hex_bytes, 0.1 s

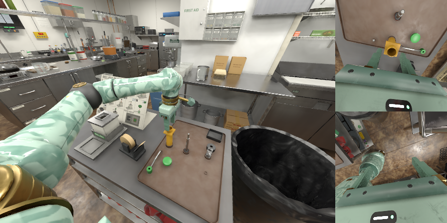R 521 199 -91, 0 100 0, 85 0 -52, 110. L 11 344 402, 0 100 1, -45 1 -89, 51. Base. Head 31 34. Camera 496, 0 56 83, 100 0 0

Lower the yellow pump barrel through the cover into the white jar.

80080080080080080000080080684D8008008008A6800800800800800
